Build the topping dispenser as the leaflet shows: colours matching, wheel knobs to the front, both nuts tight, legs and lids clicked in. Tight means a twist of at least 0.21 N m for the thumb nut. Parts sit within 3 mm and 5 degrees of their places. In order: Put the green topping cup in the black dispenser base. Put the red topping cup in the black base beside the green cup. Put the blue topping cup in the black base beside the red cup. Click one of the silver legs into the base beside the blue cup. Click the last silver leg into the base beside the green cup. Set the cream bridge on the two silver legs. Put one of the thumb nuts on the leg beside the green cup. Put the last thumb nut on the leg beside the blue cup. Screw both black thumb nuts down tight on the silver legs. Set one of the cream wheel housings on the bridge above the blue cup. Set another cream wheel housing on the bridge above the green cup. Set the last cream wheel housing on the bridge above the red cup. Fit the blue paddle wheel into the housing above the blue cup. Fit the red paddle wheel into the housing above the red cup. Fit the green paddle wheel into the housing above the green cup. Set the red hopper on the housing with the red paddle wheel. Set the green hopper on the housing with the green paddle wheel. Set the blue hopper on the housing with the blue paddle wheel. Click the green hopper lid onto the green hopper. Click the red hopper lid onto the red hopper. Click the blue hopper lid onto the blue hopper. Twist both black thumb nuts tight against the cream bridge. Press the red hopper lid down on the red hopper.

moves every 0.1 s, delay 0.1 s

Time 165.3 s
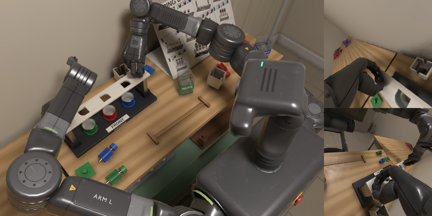C556 R478684422500600500470500405022t514529624i524566625m505566624r490540562l479539556e552649419 L418685366500600500597500524021t515471624i524436625m506434624r490460562l479461556e437625294

R501499499500542500500m500490497r500500497l500500498e547502526 L500499499501542500500t502478493r500500497l501499498
R502499499500550500500t505519494i498489497m500491497l500500498 L500499499501550500500t501480494i498508498m500508497l500500498
R502498499500555500500t507517495i498491498m501493498r500501497l500500498 L500499499501555500500t500483495i498507498m500506498r500499497l500500498e493514451
R501498500500556501500t509514496i498493498m500494498l500501498 L500499500501557501500t498485496i499506499m500505499l500500498
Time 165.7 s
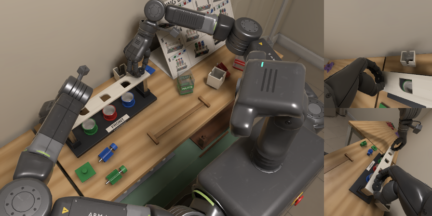C556 R479684422501600500427501431021t510529623i524564625m506566625r490540559l479540554e565649426 L418684366501600500597499475021t518472624i524436625m506435624r490460559l479460554e435627283

R500499501500554501500t510512497i499495499m500494498r500501498l500501498 L501499500501555501500t496487496i500505498m500503499l500499498
R500499501500552501500t510509498i499496499m499494498r499501498 L501499500501552500500t494489497i500505499m500502500r499499498
R500499501500551500500t511508498m500495498l500501499e512471498 L500499500500550500500t492491498e498516478
R501499498500549500500t509507499r499501499 L498498499501549500500t491490497i499503499m500504498r499499499l500499499
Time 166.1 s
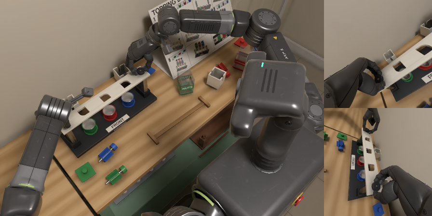C556 R479684422501600500400501501023t515529624i525566625m506566625r490542557l478541551e580641430 L418684366501600499552499414020t521471624i524437625m506434625r490459556l479459551e433635266

R501499499500548500500t505508498i498494498m500495498r500502499 L497499498501548500500r500498499
R500499501500550500500t502513497i498492498m500491497 L496499498501549500500t490493498i500501500m501503499
R500499502500552500500t500514496i498491497m499488496e475477487 L496498499501551501500t489494498i500501500m501504499e493528515
R501499502500554500500t500516495i498490497m499487496 L497498500501553500500t489490497i500503500m501505499e493525527
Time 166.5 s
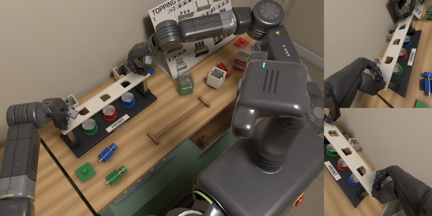C556 R478684421500600499415500553021t518530624i524564625m507568625r490543556l478542551e578634428 L418684366500600499500499400021t520471624i524436625m506434625r490457556l478458551e432639266

R502499502500555500500i498493498m499488496 L498499500501555500500t491489497m500504499
R503499503500557499500t503514496i498496499m500489496 L501499501500557500500t495491497i499505498m500502499
R505499504500557499500t505512497i499499500m500491497e453492474 L504499500500556500500t500496499i499506498m500500499e501503554
R507499503500552498500t502509497i500501500m499492497 L505499499500551500500t503500500i499506498m500498500r500500501l500500501e504500555
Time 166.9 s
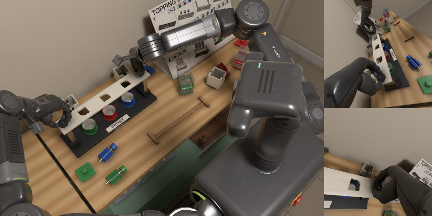C556 R477684421499600499477501597020t516529624i523561624m507567625r490543556l478542551e561627419 L416684366500600500429500430020t511469623i524431626m506436624r490457556l478458551e430646283

R505499500501544499500t502508498m499495498 L504499499500543500500i500504499e507495550
R504499500500528499500t501504499m500498499 L503499499499527500500t500498500i500501500m500501500r500501500
R502499499500513499500t500502500m501502501 L502498499499512500500t498497499i500499500r500500499l500500499
R503499499t500501500i499498500m501502501 Lt498498499i500498500m500501499
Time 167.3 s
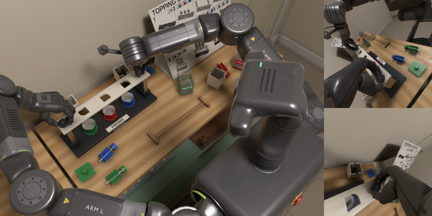C556 R478684422499600500517500598023t516527624i524564625m507567625r490543556l478542551e552627413 L417684366500600500407500463024t512471624i524431626m506434625r490457556l478458551e432645295

Rt500500499i499500499m500503500 Lt499500499i500497500m500499500
Rt501499500m500503500 L503499500500500500500t499501500i500497500m500498500
Rt500496500i499505500m500505500r500499501l500499501 Lt500505500i500496500m500495500r500500502l501500501
Rt500495500i499506500m500503500r500500503l500499504 L502499500t503507501i500499500m500494500r500501504l501501503
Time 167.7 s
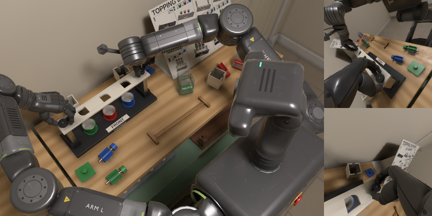C556 R478684422500600500519500598029t516525624i524567625m507571625r490543556l478541551e551627413 L417684366500600500407500464028t510473623i524427626m506432625r490457556l478458550e432645296

Rt499496500i500507501m499501500r500499505l500499503 Lt504507501m500496501l501502506
Rt499498500i500504500r500497505l501498506 Lt504504501r500502506l500501504
Rr500498505l500500503 Lr500500504l500501502
Rr500500503l500500503 Lt501500500r500500504l501502503
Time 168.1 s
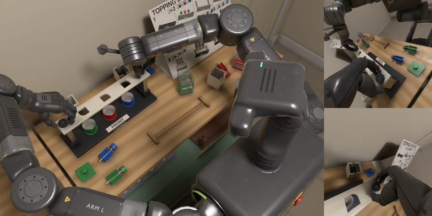C556 R478684421500600500518500598036t515521624i523573625m506572625r490541561l478539556e551627413 L417684366501600500407501464036t514479624i524427625m506428625r490459561l478460555e432645296

Rr500501503l500500502 Lr500500502
Rr500500502 Lr500500502
Ll500500501
Rr500499501l501500501 Lr500501501l500499501
R501499500500493500500 L502498499500493501500r500501501
R501499501500480500500r500500501 L503498498500480501500m500500499l500499501
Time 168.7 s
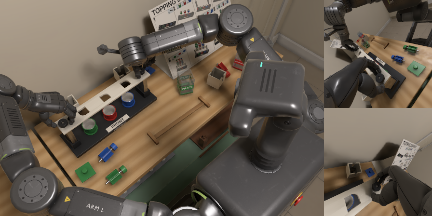C556 R478684421500600500518500598037t515521624i523573625m506572625r490541565l478539559e551627413 L417684366501600500407501463036t515479624i524427625m506428626r490459565l479462558e432645296

R502499501500465500500 L503498498499465501500
R503499501500454500500 L503498498500454500500e495499450
R503499500500452501500 L503498499500452500500
R502499500500456501500e536506519 L502498499501455500500m500500501
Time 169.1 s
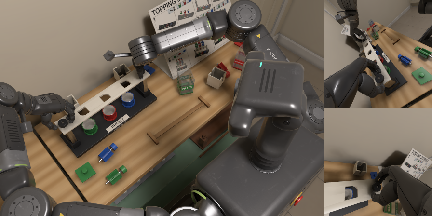C556 R478684422501600500472500596037t515521624i523573625m506572625r490541566l479539560e564628421 L418684365500600499433499426036t515479624i524428625m506428625r490460566l479461559e430645279

R501499500500467501500t500505500i500496500m500495500 L502499500501467500500t500495500i500505500m500504501
R501499500500482500500i500490500 L502499500501482500500m500509500
R501499500m500495500 L501499500i500506500m500505500
Rt500504500i500496500m500495500 Lt500496500i500506500m500505500
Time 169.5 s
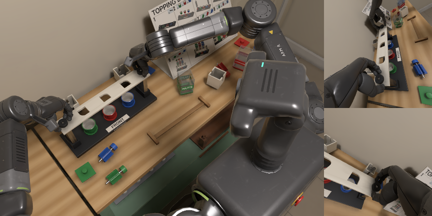C556 R478684422500600500438500579027t515525624i523567625m506568625r490541566l479539560e570629424 L418684365500600500465500406027t515475624i524432626m506433625r490460566l479461559e431644271

Rt500504500i500502500 L501498500t500501500i500502500m500501500
Rt501508498i500496499m500497499 Lt502480494i498510497m499511496r500500499l500500499
Rt502527491i498486496m500489495r500500497l500500498 Lt505460482i497520492m499520490r500500497l500500497
Rt503531488i498483495m499486493 Lt507452473i496525489m499525487l501500497
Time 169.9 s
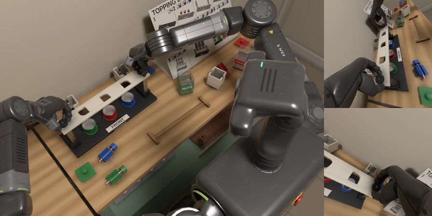C556 R478684422500600500439500579024t515527624i524565625m506566626r490541566l479539560e570629424 L418684365500600500465500406023t515473624i524435625m506435625r490460565l479461559e431644271

R501499500500506500500t503532487m499485493r500500497l501500497 L501498500500505500500t507455475i496523490m499523488r500500497
R501499500500515500500t504532486i498484494m499485493r500500497 L501498500500514500500t507456476i496523490m500524488r500500497l501499498
R501499500500525500500t504531487r500500497l501500498 L501498501500524500500t507460480i497523491m504520490l500500498e499500521
R501499501500531500500r500500497l500500498e473494486 L501498501500532500500t505464483i498521492m505517492r500500497l500500498
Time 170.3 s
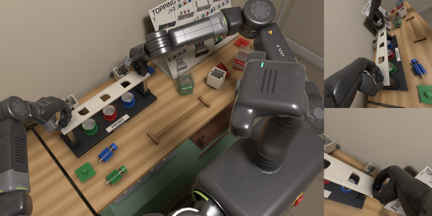C556 R478684421500600500448500585020t513529624i524564625m505565625r490540562l479540556e567628422 L418684365500600500455500410019t516470623i523434625m501438624r490460561l479460556e431645275

R502498501500536500500t507531487i497485495r500500497l500500498 L503498500499537500500t501469487i498519494m503514494r500500497l500500498
R502498501500538500500t510533486m500484493l500500498 L503498499499538500500t496474490i499516495m498512495l500499498
R503498500500538500500t512530488i497488496m500485494r500501497l500501498e469499481 L504498498500538500500t492478492i499513496m499509496r499499498l500499498
R503498500500539500500t514527490i497490497m500486494l500501498 L504498498500539500500t490482494i498511497m500507497r499499498l500499498
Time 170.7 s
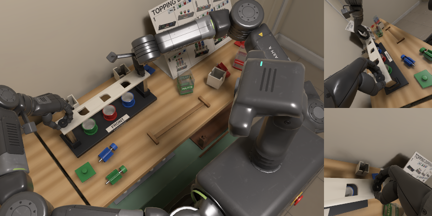C556 R477684422500600499490501600020t507529623i524561624m506566625r490540559l479540554e556627416 L417684366500600500421500439019t522470623i524434625m505438625r491460558l479460553e431645288

R503498500500537500500t516523492i497492497m500489495l500501498 L503498498500537500500t489484495i498512497
R503498500500533499500t517521494i497493498m500489496r499501499 L503498498499533501500t489481494i498513496m501507497r500499499l500499499
R504498499500524499500t509511498i499496499m499494498 L503498498499524501500t495490497i500507498m501504498e509495532
R501498499500513500500t499501500i501498500m500501501r500500501l500500501 L503499497499514500500t506499500i500501500m500499501r500500501l500500501
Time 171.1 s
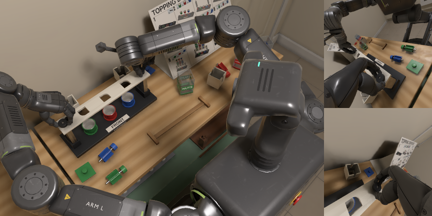C556 R478684422500600499530501595021t507529623i524563625m506565624r490541557l479541552e549628411 L417684366500600501403500475020t516471624i523433626m505439624r490459557l478459551e433645299

R502499499t496500499i501499499m500502500 Lt508500500i501499500m499496501
Rt497500499i500501499m500503500 Lt507501500i500499500m499495501
Rt499499499i500502499m500503500 Lt505500500i500498500m500497500
R502499500500500500500t500498500i499501500m500503500 Lt502501500i500497500m500497500
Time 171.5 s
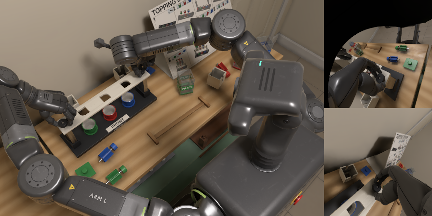C556 R478684422500600500541500591025t506527623i525565625m506568625r490541558l478541553e546629410 L418684366500600501401500487025t521474624i524432626m505435625r490459558l478459552e434644303

Rt503493501i499506500m500506500r500500502l500500502 Lt498506500i500495500m501493500r500500502l501501502
Rt506494501i498507501m500504500r500499504 Lt496505500i500497500m501492500r500502503l501501504
Rt507496501i498507500m500501500l501498503 Lt495504500m501494500r500501506l500500503
Ri499502500l501498503 Lt496501500m501498500l500500503
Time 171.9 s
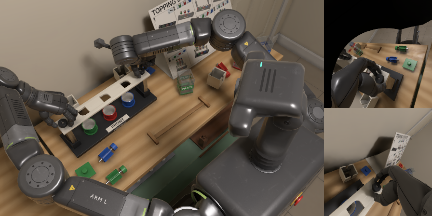C556 R478684422500600500541500591036t510521624i524572625m506573625r490541561l478541554e546629410 L418684366500600500401500487035t519478624i524428626m506428625r490460560l479460555e435644303

R501499500500493500500t503500500m500499500r500500502l500499504 L502498499500493500500t497500500
R501499500500482500500r500500502 L502498499500481500500m500501500r500500502l500500502
R502499500500469500500t501500500l500500502e523492514 L501498499500468501500r500500502
R502499499500459501500r500500502l501500501 L502498499500459501500l500500501
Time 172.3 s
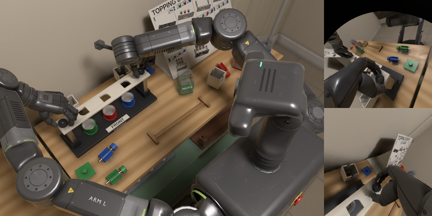C556 R478684422500600500532500595036t514521624i523573625m506572625r490540563l478539558e548629411 L418684366500600500403500477036t516479624i524428626m506427625r490460564l478460557e433645300

R503498499500453501500r500500502 L502498499500454500500e493500449
R502498500500451500500 L502499499500452500500
R502498501500455500500 L502499500500454500500
R502500500500460500500 L502499500501459500500l501501501
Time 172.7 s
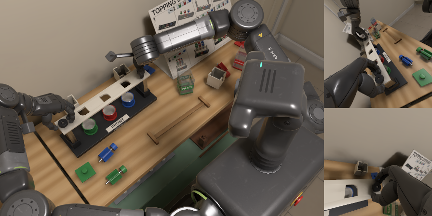C556 R478684422500600500468500595037t514521624i523572625m506572625r491540565l479539559e564627421 L418684365499600499436499423036t515479624i524428626m506428625r490460566l478460558e431645278

R502499500500470501500t501505500i500496500m500495500e524506512 L501498500501470500500t500495500i500506500m500504500e502495474
Rt501510500i500491500 L501498500501484500500
Rt501506500 Li500506499m500504500
Ri500496500m500495500 Lt499496500i500505499m500504500
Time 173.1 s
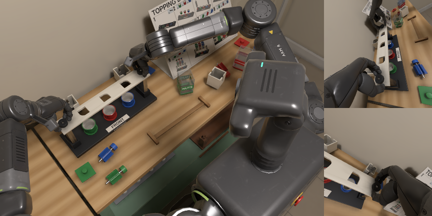C556 R478684422500600500439500579029t515525624i523569625m506569625r491540565l479539559e570629424 L418684365500600500465500406029t516475624i524432626m506430625r490460566l479461559e431643271

R501500500500500500500t500499500i500501500m500500501 Lm500504500
Rt502521493i499491497m500491496r500500499l500500499 Lt500501500i499500500m500504500
Rt505541481i497480493m499482491r500500497l500500498 Lt502480494i498509497m500508497r500499499l500500499
R501499500t506544478i497478492m499480490l500500497 Lt504462483i497519493m499517492r500500497l500500497
